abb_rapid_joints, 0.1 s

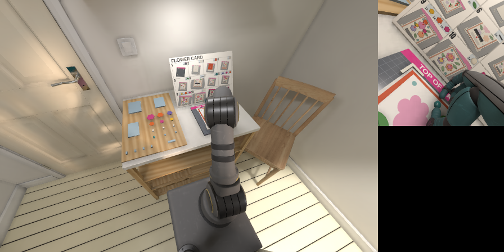R joints 5 34 -27 92 63 34 -71, 573 -181 13, 5 0 -100, 100 1 5, 11, tips 14 21 90, 16 53 91, 5 37 55. Torso joints 431. Base. Head -18 50. Camera 13 135 579, 61 -20 -77, -31 -95 0
MoveAbsJ [5.3,34.2,-27.1,91.8,62.9,33.9,-71.4], vmax, fine, tool0;
g_MoveTo 11.3;
Set_thumb [13.7,21.1,90.0];
Set_index [15.7,52.9,91.3];
Set_middle [5.4,37.3,54.9];
Set_torso [430.7];
Set_base [0.0,0.0,0.0];
Set_head [-17.9,50.0];

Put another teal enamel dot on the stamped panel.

MoveAbsJ [5.4,34.2,-27.0,91.8,63.1,33.8,-71.6], vmax, fine, tool0;
g_MoveTo 17.9;
Set_thumb [13.8,17.0,90.9];
Set_index [14.7,56.9,91.3];
Set_middle [5.4,37.3,59.9];
Set_head [-17.8,50.0];
